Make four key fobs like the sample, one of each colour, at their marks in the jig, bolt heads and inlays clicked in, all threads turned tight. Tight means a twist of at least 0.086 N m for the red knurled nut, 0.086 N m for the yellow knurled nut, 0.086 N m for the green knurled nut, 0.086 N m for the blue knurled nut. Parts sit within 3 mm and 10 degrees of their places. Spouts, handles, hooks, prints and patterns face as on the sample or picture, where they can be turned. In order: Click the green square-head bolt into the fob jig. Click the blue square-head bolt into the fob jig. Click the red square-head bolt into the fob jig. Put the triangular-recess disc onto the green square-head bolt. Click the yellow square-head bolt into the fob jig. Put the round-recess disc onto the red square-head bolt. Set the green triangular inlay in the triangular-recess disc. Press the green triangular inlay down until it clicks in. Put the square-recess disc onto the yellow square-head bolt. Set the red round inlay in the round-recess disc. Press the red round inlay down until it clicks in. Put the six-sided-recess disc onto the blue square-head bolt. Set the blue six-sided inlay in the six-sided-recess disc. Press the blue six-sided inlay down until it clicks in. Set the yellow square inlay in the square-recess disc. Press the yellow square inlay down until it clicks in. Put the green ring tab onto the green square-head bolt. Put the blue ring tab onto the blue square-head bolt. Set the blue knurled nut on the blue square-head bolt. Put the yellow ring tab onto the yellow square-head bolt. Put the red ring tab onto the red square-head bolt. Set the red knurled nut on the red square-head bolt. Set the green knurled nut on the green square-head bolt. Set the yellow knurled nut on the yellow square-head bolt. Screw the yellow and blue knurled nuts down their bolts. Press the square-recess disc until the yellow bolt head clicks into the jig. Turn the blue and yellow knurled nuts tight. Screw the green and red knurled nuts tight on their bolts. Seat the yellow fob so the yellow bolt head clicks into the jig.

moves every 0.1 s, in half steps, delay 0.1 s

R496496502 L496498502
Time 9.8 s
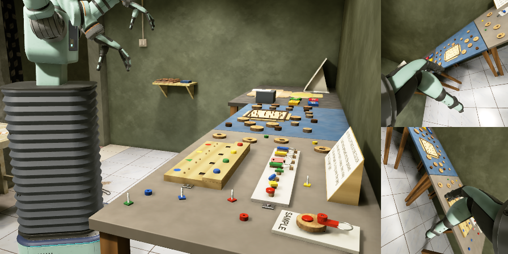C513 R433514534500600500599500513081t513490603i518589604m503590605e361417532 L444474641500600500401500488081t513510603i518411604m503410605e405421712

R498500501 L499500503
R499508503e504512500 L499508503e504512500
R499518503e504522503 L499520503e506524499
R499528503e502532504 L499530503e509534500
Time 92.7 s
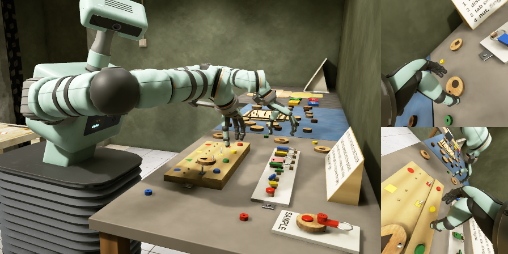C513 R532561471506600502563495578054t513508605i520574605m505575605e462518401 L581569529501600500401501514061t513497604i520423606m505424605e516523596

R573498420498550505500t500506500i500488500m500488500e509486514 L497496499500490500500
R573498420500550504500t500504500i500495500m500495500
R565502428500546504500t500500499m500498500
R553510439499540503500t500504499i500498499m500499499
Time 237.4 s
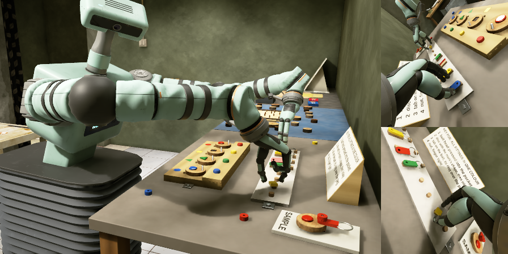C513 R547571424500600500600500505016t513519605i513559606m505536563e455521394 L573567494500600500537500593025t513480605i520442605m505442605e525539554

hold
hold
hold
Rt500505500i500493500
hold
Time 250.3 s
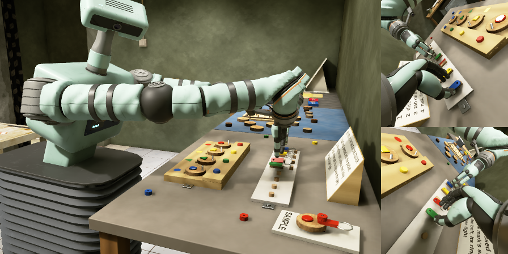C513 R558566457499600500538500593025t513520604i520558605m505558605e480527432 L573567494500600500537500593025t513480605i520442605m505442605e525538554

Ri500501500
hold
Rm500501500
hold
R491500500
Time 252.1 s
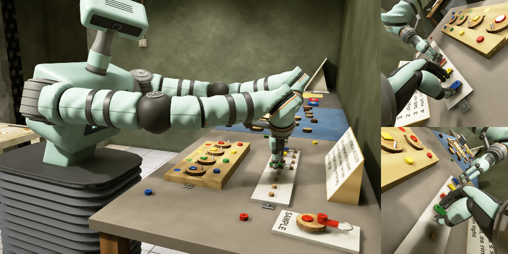C513 R557573457500600500537500593024t513521604i520558605m505558605e478532428 L573567494500600500537500593025t513480605i520442605m505442605e525538554

R491496500
hold
hold
Rt500502500i500497500m500498500
Rt500504500i500495500m500495500
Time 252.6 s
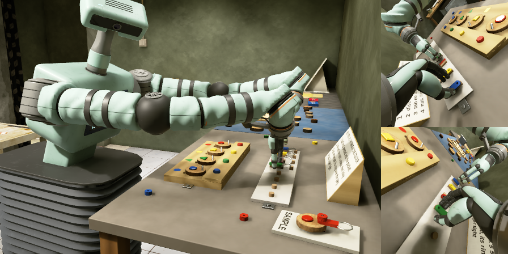C513 R557573457500600500537500593024t513521604i520558605m505558605e478533426 L573567494500600500537500593025t513480605i520442605m505442605e525538554

Rt500504500i500495500
Rt500504500i500494500m500495500
Rt500504500i500494500m500495500
Rt500504500i500499500m500495500
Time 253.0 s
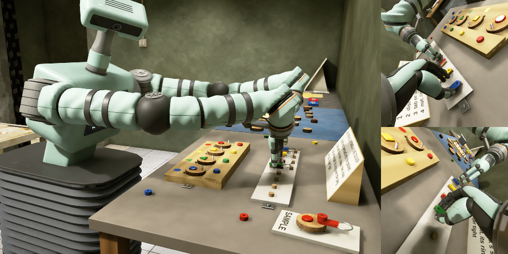C513 R557573458500600500537500593014t513526604i520553606m505553605e478532427 L573567494500600500537500593025t513480605i520442605m505442605e525538554

Rt500502500m501500500
Rt500503499i499495499m500498499
Rt500507498i499493498m500496498
Ri499493498
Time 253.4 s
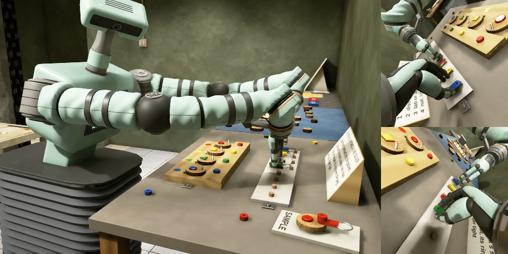C513 R557573458500600500537500593012t513527604i520552606m505552606e478532427 L573567494500600500537500593025t513480605i520442605m505442605e525538554

hold
Rt501506498m500496498
hold
hold
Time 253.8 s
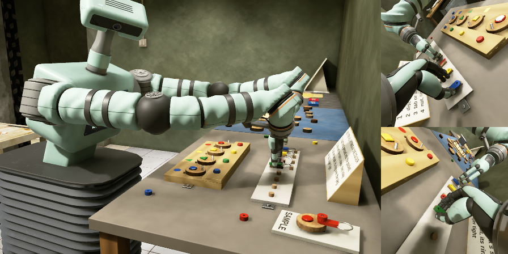C513 R557573458500600500537500593011t513527604i520551606m505551605e478532427 L573567494500600500537500593025t513480605i520442605m505442605e525538554

R493478499
R487458500e499476494
R463448502
R438446501500502500500
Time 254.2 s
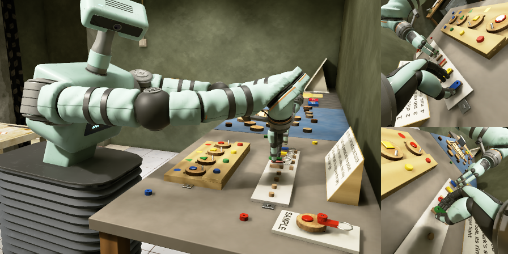C513 R554566458500600499538500593011t513527604i520550606m506551605e476528421 L573567494500600500537500593025t513480605i520442605m505442605e525539554

R414462502
R398480505503502501500
R392492506
R394498507501502502500e442492435
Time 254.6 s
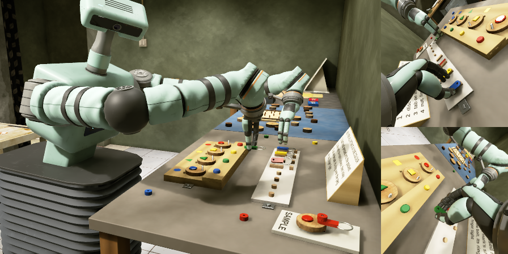C513 R534561459501600500539500592011t513527604i520550606m506551605e463527401 L573566494500600500537500593025t513480605i520442605m505442605e525539554

R405504506
R419510506
R444518505502502504500
R470520501
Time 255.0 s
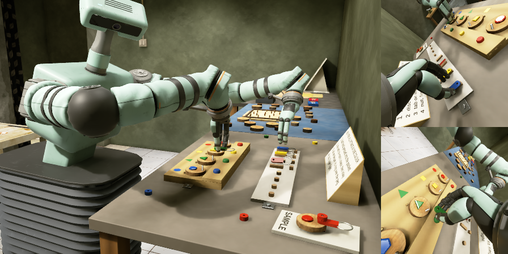C513 R517564460500600500541500591011t513527604i520550606m506551605e453526392 L573566494500600500537500593025t513480605i520442605m505442605e525538554

R487514502
hold
hold
hold
Rt502508498i499496499
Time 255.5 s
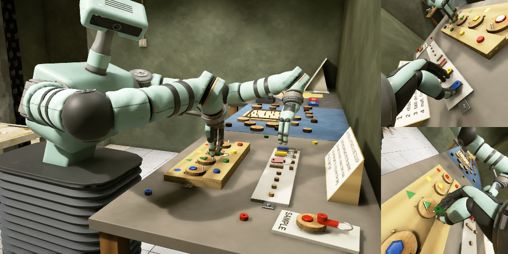C513 R516566460499600500541500591011t513527604i520550606m506551605e452527391 L573566494500600500537500593025t513480605i520442605m505442605e525538554

hold
R500498500
hold
R500498500
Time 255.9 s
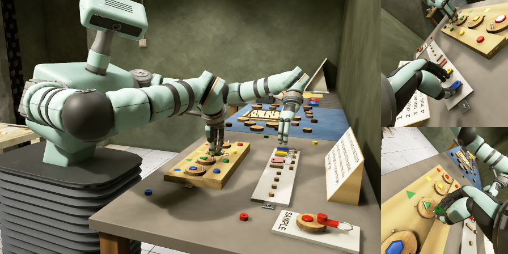C513 R516566460499600500541500591011t513527604i520551606m506551605e452527391 L573567494500600500537500593025t513480605i520442605m505442605e525538554

hold
R498496501
hold
R499496503499496498500
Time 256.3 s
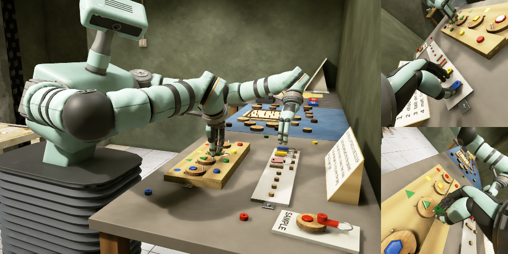C513 R516566460499600500541500591011t513527604i520551606m506551605e453527391 L573567494500600500537500593025t513480605i520442605m505442605e525538554

R502498504499492498500
hold
R499500503500498500500
R498500501
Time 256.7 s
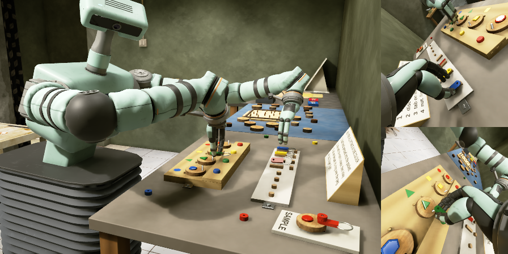C513 R517566460500600500538500593011t513527604i520551606m506551605e453527392 L573567494500600500537500593025t513480605i520442605m505442605e525538554

R498502501
R498504501
R498506501
Rt500507498i500495498m499498499
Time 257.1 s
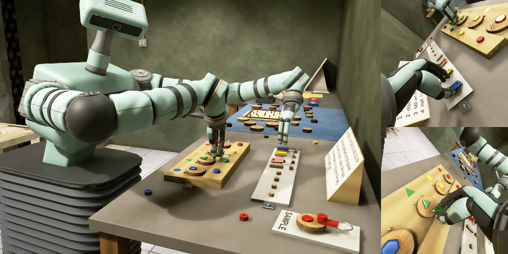C513 R517567460500600500537500593011t513527604i520551606m506551605e454528392 L573566494500600500537500593025t513480605i520442605m505442605e525538554

R497500499
hold
hold
R498500501
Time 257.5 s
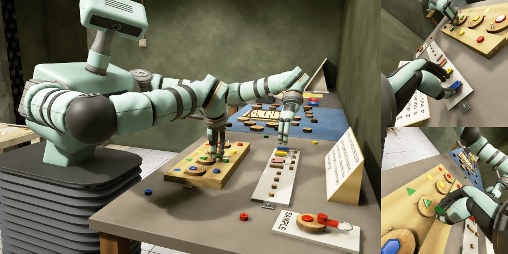C513 R517568460500600500537500593011t513527604i521550605m505551605e453529392 L573567494500600500537500593025t513480605i520442605m505442605e525538554

R498502501
R498502501
R496502502
hold
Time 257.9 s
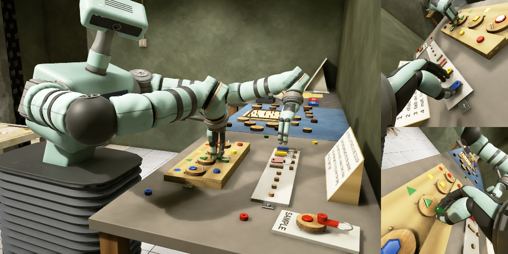C513 R517569460500600500537500593011t513527604i521550605m505551605e453529392 L573567494500600500537500593025t513480605i520442605m505442605e525538554

hold
hold
Rt501504499i499498500m500499500
Rt500501500i500499500m500499500
Rt500499500i500501500m500501500
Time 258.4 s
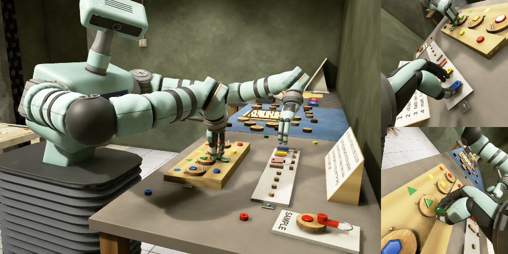C513 R516569460500600500537500593012t513527604i521551606m505552605e453529392 L573567494500600500537500593025t513480605i520442605m505442605e525538554

R498496501t500498500i500501500m500502500
Rt500498500i500502500m500503500
Rt500497500i500503500m500503500
Rt500496500i500506500m500504500
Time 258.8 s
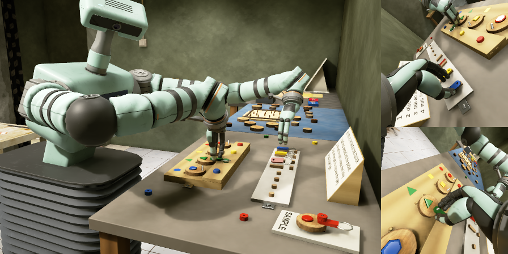C513 R517569460500600500537500593017t512524604i521553606m505555605e453529392 L573567494500600500537500593025t513480605i520442605m505442605e525538554

hold
hold
hold
R498492501
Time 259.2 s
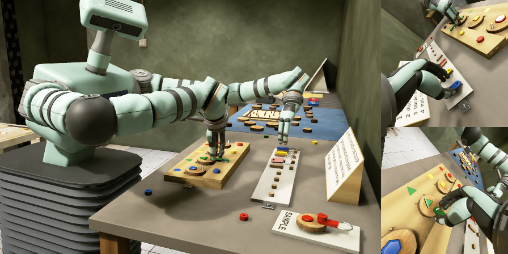C513 R517569460500600500537500593024t512521604i521558606m505557605e453529392 L573567494500600500537500593025t513480605i520442605m505442605e525538554

R498482501m501500500
R498476501
R497476499
R497482499
